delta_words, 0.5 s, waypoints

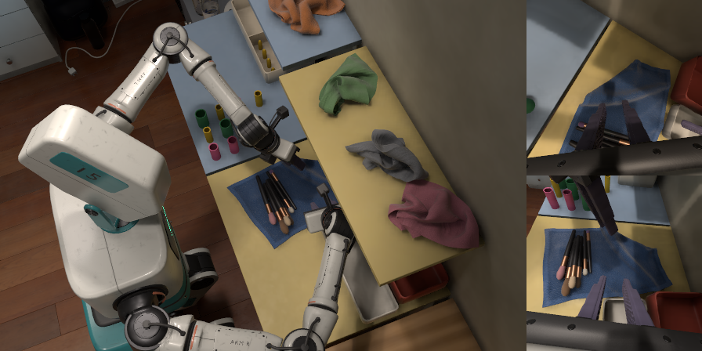R 38 1423 655, -14 80 59, 97 -1 24, 32. L -31 1426 791, 37 92 13, 80 -24 -55, 32. Base. Camera 1515, -8 88 47, 100 9 0

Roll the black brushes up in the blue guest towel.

R left 69 down 2 near 32 tipnear 4 ccw 10 tipright 1 L left 84 up 4 near 8 tipnear 13 ccw 31 tipleft 7 B500500500
